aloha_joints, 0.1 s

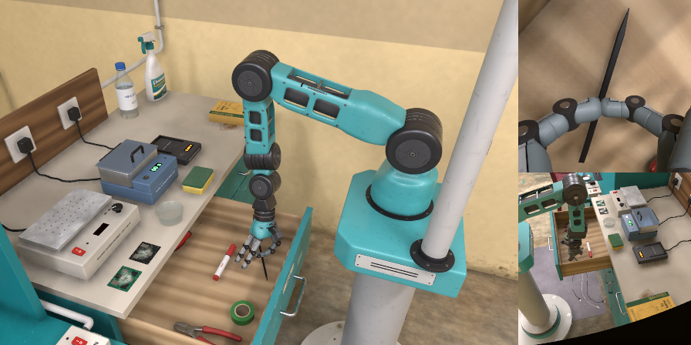R joints 1 70 123 -17 -7 -54, 346 85 23, -9 29 -95, 64 75 17, 0, tips 0 -9 107, 19 76 117, 0 2 108, -19 76 117. Camera 84 858 921, 27 -76 -59, -94 -34 0
[0.010, 1.219, 2.150, -0.297, -0.121, -0.947, 0.00, 0.000, -0.009, 0.107, 0.019, 0.076, 0.117, 0.000, 0.002, 0.108, -0.019, 0.076, 0.117]

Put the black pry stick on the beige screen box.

[-0.020, 1.217, 2.176, -0.274, -0.182, -0.864, 0.02, 0.000, -0.012, 0.108, 0.019, 0.080, 0.114, 0.000, 0.008, 0.109, -0.019, 0.080, 0.114]
